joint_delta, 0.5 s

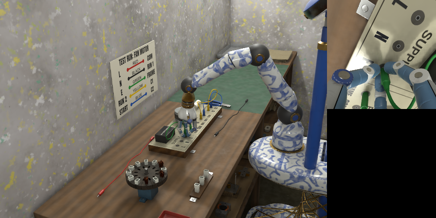R joints -35 24 -13 97 3 55 23, 503 196 55, 10 -1 -100, 100 -1 10, 9, tips 0 -11 147, 13 6 148, -12 5 147. Torso joints 404. Base. Camera -113 1569 866, 43 -81 -41, -89 -45 -6

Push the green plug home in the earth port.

R503511502503504489497491t500499500i493499498m506501498
